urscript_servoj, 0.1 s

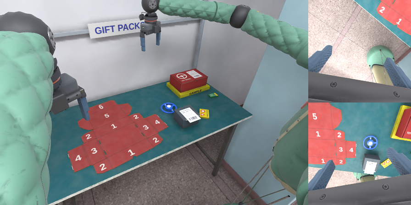R joints 99 28 -86 82 96 -98 55, 884 -76 427, 0 0 -100, 0 -100 0, 110. L joints 141 81 -124 113 103 -102 31, 605 560 465, 0 0 -100, 0 -100 0, 110. Torso joints 739. Base. Camera 248 647 773, 51 -61 -61, -76 -65 1
servoj([1.7194, 0.4875, -1.5064, 1.4361, 1.6786, -1.7157, 0.9605]) # right
rq_move(0) # right
servoj([2.4696, 1.4192, -2.1710, 1.9695, 1.7921, -1.7857, 0.5357]) # left
rq_move(0) # left
set_torso([0.739])
set_base([0.000, 0.000, 0.0000])

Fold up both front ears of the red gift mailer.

servoj([1.7205, 0.4858, -1.5065, 1.4370, 1.6787, -1.7169, 0.9633]) # right
servoj([2.4704, 1.4220, -2.1709, 1.9684, 1.7913, -1.7869, 0.5327]) # left
set_base([-0.003, 0.007, -0.0084])
